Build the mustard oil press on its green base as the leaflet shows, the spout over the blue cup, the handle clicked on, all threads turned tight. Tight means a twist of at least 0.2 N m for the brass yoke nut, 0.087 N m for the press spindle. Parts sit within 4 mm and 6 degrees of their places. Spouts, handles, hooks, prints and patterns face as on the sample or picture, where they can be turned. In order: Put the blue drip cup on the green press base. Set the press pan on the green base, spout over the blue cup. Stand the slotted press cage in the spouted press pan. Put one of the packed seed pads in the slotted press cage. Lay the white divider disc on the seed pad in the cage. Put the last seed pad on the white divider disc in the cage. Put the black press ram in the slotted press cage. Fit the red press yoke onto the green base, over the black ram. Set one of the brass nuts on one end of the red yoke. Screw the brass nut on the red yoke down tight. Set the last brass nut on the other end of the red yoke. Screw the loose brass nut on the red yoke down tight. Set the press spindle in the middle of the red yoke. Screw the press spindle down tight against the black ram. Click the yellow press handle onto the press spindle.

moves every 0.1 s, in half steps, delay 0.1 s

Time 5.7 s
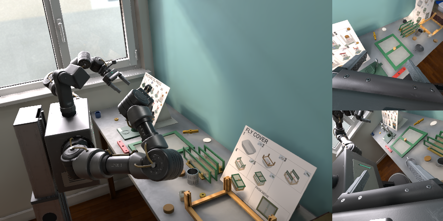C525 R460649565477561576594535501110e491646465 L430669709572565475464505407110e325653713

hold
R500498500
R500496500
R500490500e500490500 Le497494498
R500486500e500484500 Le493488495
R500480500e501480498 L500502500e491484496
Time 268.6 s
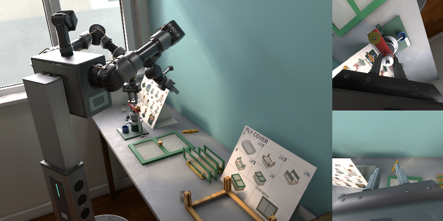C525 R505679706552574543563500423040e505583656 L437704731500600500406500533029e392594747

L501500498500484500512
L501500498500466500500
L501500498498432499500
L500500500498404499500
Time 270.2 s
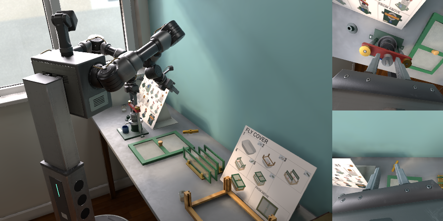C525 R505679706552574543563500423040e505583656 L438704731500600500568499426041e387610756

L498500499500384500500e501498498
L498500499500384500500e501498498
L500498500500384500500e501492498
L500498500499382502500e500496500
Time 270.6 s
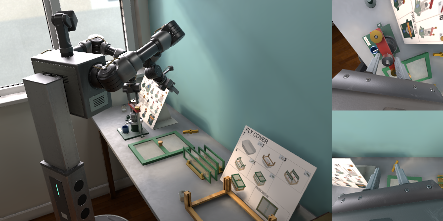C525 R505679706552574543563500423040e505583656 L437704731501600500600499498041e387610756

L500500500499382502500e499500502
L500500500500384500500e499502502
L500500500500384500500e499504502
L500500500500384500500e500496500
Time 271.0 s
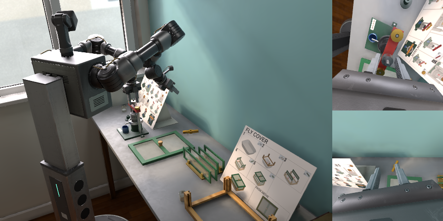C525 R505679706552574543563500423040e505583656 L437704731500600500571500571041e387610756

L498500499500382500500e499502502
L498498499500390500500e500500500
L500500500498428499500
L500500500498470499500
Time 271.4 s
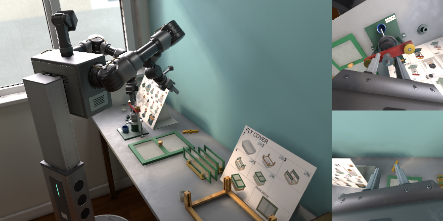C525 R505679705552574543563500423040e505583656 L437704731501600500508500600041e387611756

L500500500500494500500
hold
hold
L500500500500516500483
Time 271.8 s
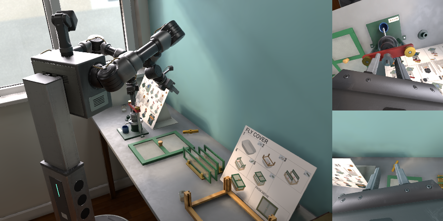C525 R505679706552574543563500423040e505583656 L437704731501600500505500600041e387611756

L500500500500534500500
L500500500500568500500e503482495
L498500499500594500500
L500500500500612500500
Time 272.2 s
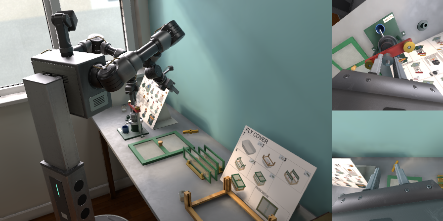C525 R505679705552574543563500423040e505583656 L438704731501600500545500589029e387608755

L499500502500616500500e509470487
L499500502500616500493
L499500502501616498504
L499500502501616498500
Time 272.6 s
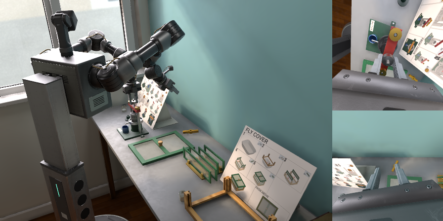C525 R505679705552574543563500423040e505583656 L437704731500600499595500530029e389603753

L501500503501614498500e509470484
L502500501501616498500
L502500501501614498500
L502500501501614498500
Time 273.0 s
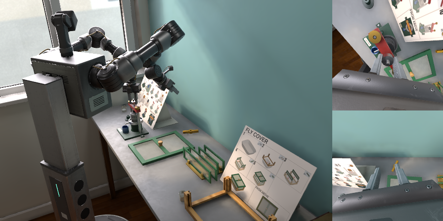C525 R505679705552574543563500423040e505583655 L437704731500600499588500453029e391597749

L502500501501614498500e501486496
L502500501501616498500e499500502
L502500501499616497500
L503500499499616497500e499502502
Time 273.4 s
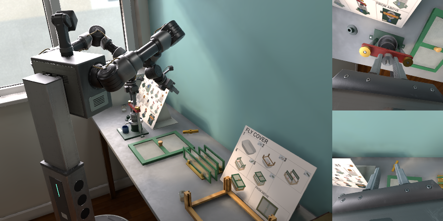C525 R505679706552574543563500423040e505583656 L437704731499600500528500404029e391596748

L503500499499616497500
L503500499499616497500e497504505
L503500499499614497500
L503500499499596497500e499500502
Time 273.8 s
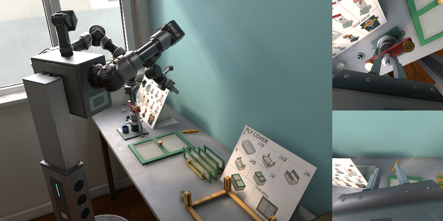C525 R505679706552574543563500423040e505583656 L437705731500600500452500412030e392596748

L500500500500578500500e495506507
L500500500500558500500
L499500502500544500500
L499500502500526500500
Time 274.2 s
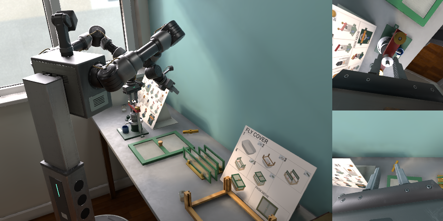C525 R505679705552574543563500423040e505583656 L437705731500600500420500440030e391596749

hold
hold
L500500500500502500510
hold
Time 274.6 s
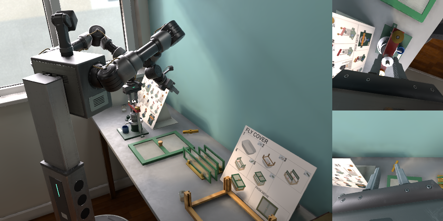C525 R505679705552574543563500423040e505583656 L437705731500600499418500443029e391596749

hold
hold
R500504500500502500510 L499494502
R508526503498508503500 L498468503
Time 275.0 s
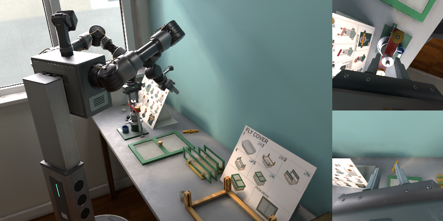C525 R505680706552574543563500422043e505583656 L437704731500600499417500444040e391596749

R515554506495516507500e511552515 L495440511499498497500
R525584510493526510500e516582523 L485434529493488493500
R531604512492534512500e511592530 L477446547486476488500
R531614514493536514500e508596527 L469456562481468485500
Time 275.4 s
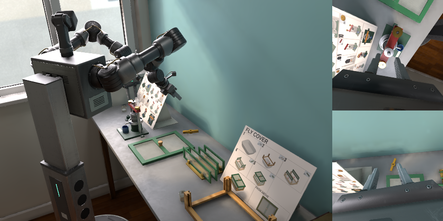C525 R510695707553579531550501413050e508597660 L435693736505600496422501437040e381588754

R530614516493536514500e509604516 L467458569480468484500
R530614513494536515500e506610512 L465458571481468482500
R529612511496536517500 L468458568484468481500
R526600511497532515500e494592508 L470456564486468481500
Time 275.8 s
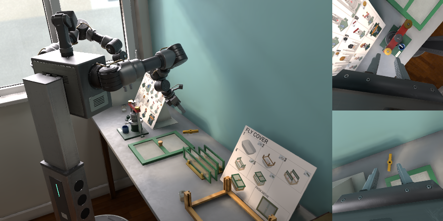C525 R516718710550586513526500403050e508618664 L428684750519597486438501421040e359587766

R524590512498528513500e491584506 L469458566486468481500
R520574509500522510500 L468456570488468479500
R516562509500518507500 L469458573488468479500
R510544507501514506500 L470458572489468478500
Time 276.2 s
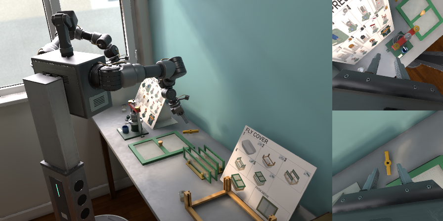C525 R520734712544589504509500400050e506632665 L422676764536592484457501410040e338588772

R507532505501510506500 L469456573490468476500
R506518502501506503500 L467456572493468475500
R502510501 L467456572494468477500
R500504500500502500500 L469456573494468477500
